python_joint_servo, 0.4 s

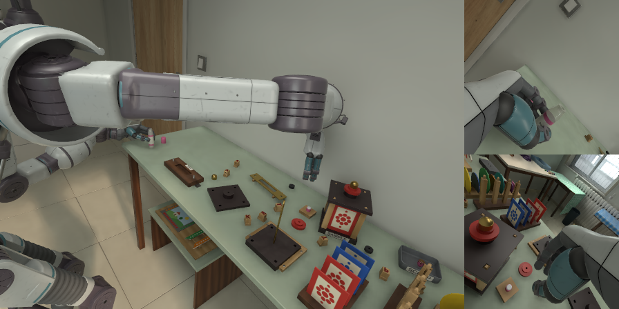R joints 121 63 -113 72 -85 112 -2, 634 -645 180, 3 -3 -100, -98 -18 -2, 20, tips 21 38 153, 34 78 154, 9 79 155. L joints 17 14 10 105 85 -53 16, 638 189 57, 16 -97 -17, -99 -17 1, 20, tips 22 -37 153, 34 -78 154, 9 -78 154. Torso joints 481. Base. Camera -214 -753 649, 78 41 -47, 51 -86 10
right.servo_j([2.104, 1.093, -1.974, 1.265, -1.479, 1.947, -0.031])
right.gripper.move(0.020)
right.move_thumb(0.021, 0.038, 0.153)
right.move_index(0.034, 0.078, 0.154)
right.move_middle(0.009, 0.079, 0.155)
left.servo_j([0.302, 0.239, 0.180, 1.832, 1.481, -0.922, 0.273])
left.gripper.move(0.020)
left.move_thumb(0.022, -0.037, 0.153)
left.move_index(0.034, -0.078, 0.154)
left.move_middle(0.009, -0.078, 0.154)
torso.move(0.481)
base.move(0.000, 0.000, 0.000)

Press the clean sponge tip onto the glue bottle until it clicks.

right.servo_j([1.964, 1.034, -1.983, 1.140, -1.454, 1.839, -0.091])
left.servo_j([0.300, 0.238, 0.181, 1.828, 1.484, -0.923, 0.269])
left.gripper.move(0.006)
left.move_thumb(0.023, -0.062, 0.145)
left.move_index(0.032, -0.064, 0.149)
left.move_middle(0.008, -0.065, 0.149)
torso.move(0.482)
